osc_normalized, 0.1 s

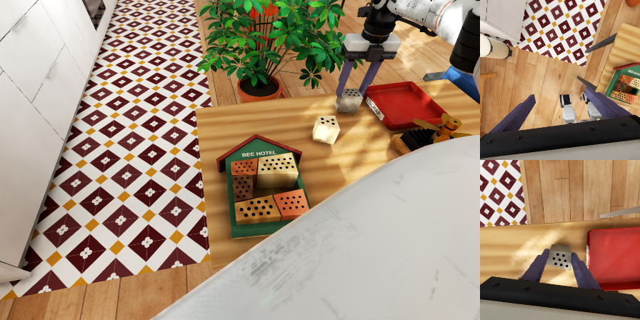R 454 -673 820, 0 0 -100, -58 -81 0, 57. L 461 158 1112, 0 0 -100, 0 -100 0, 128. Base. Head -34 52. Camera 132 -42 1268, 51 -35 -79, -56 -83 0

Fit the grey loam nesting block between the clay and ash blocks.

[0.000, 0.000, 0.044, 0.000, 0.000, 0.000, 0.26, 0.000, 0.000, 0.000, 0.000, 0.000, 0.000, -1.00, 0.000, 0.000, 0.000, 0.000, 0.000]
